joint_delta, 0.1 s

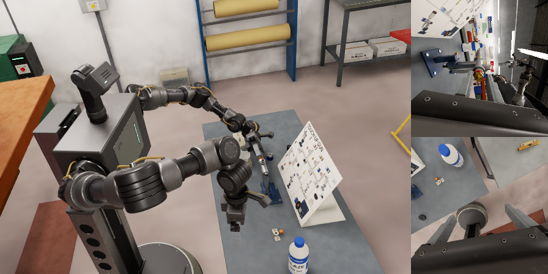R joints 126 27 -121 94 -75 30 152, 553 -258 1075, 0 0 -100, 0 -100 0, 110. L joints 51 53 -86 72 14 58 -44, 578 276 880, 27 -96 1, -33 -9 94, 29. Torso joints 713. Base. Camera 681 -961 1967, -21 77 -61, 98 17 -12

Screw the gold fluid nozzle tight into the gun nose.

L500500500500500500499483 B500500500
